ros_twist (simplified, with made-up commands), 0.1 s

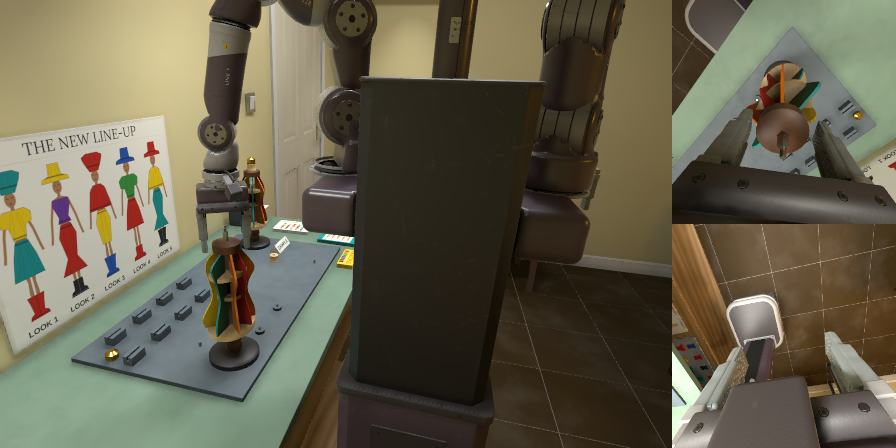R 303 -279 350, 0 0 -100, 0 -100 0, 94. L -38 404 290, 0 0 -100, -56 83 0, 71. Base. Camera -712 -6 621, 90 24 -35, 26 -96 2

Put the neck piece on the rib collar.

right_twist: {linear: {x: 0.000, y: 0.000, z: 0.000}, angular: {x: 0.00, y: 0.00, z: 0.00}}
right_gripper: {position: 0.094}
left_twist: {linear: {x: -0.001, y: 0.005, z: 0.063}, angular: {x: 0.00, y: 0.00, z: 0.00}}
left_gripper: {position: 0.071}
cmd_vel: {linear: {x: 0.000, y: 0.000}, angular: {z: 0.00}}
